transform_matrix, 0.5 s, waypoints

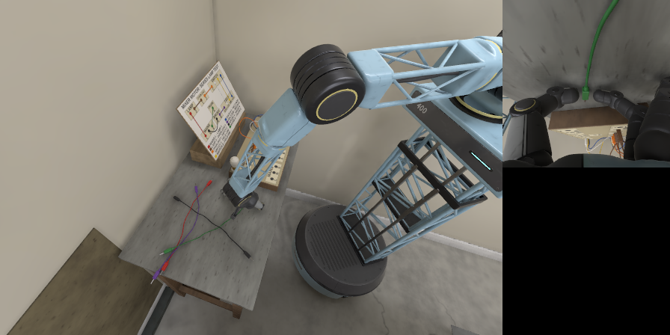R 641 -167 807, -28 -35 -89, 70 -71 6, 23, tips 0 -24 158, 30 125 157, 0 22 160, -30 125 157. Base. Camera 820 333 1732, -20 -58 -79, -96 26 6
matrix: 0.659 0.697 -0.281 0.641 0.606 -0.714 -0.349 -0.167 -0.444 0.059 -0.894 0.807; gripper: 0.023; thumb: 0.000 -0.024 0.158; index: 0.030 0.125 0.157; middle: 0.000 0.022 0.160; ring: -0.030 0.125 0.157
base: 0.000 0.000 0.000

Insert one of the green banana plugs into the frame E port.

matrix: 0.660 0.697 -0.279 0.641 0.607 -0.714 -0.350 -0.168 -0.443 0.061 -0.894 0.802; gripper: 0.015; thumb: 0.000 -0.021 0.158; index: 0.030 0.124 0.156; middle: 0.000 0.017 0.160
